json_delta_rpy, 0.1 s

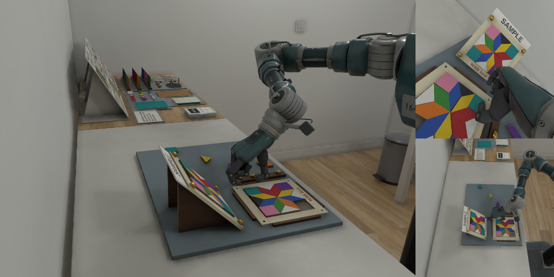R 481 -117 867, 4 2 -100, 99 10 4, 29, tips 16 16 107, 17 76 107, 7 44 74, -10 40 66, -22 40 58. Base. Camera 831 563 1287, -31 -88 -37, -94 33 2

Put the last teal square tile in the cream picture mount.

{"arm": {"position": {"x": 8.3, "y": -21.9, "z": 0.5}, "rotation": {"roll": 0.0, "pitch": 0.0, "yaw": -0.7}, "grip": 0.29, "little": {"little_x": 1.0, "little_y": -1.0, "little_z": 0.8}}}
